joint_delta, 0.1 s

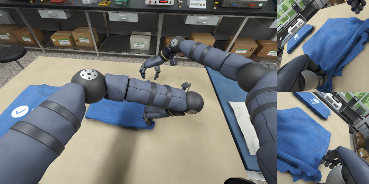R joints 83 34 -88 66 117 -60 -55, 636 -137 83, 1 4 -100, 23 97 4, 48, tips 15 16 125, 21 78 126, 4 78 126, -13 79 122, -28 80 109. L joints 85 -20 -105 80 76 -115 162, 405 -108 43, 3 6 -100, -46 -89 -7, 0, tips 13 -51 123, 21 -54 127, 2 -47 125, -13 -50 122, -28 -52 110. Torso joints 637. Base. Head -7 49. Camera 128 -10 545, 66 -8 -75, -12 -99 0

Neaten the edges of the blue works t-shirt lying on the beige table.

R500500500500500500500501t500500500i500500500m500501500r500500500l500500500 L518519505545493502479524t502524501i501483499m500478501r499482501l500479499 B500500500 E500500
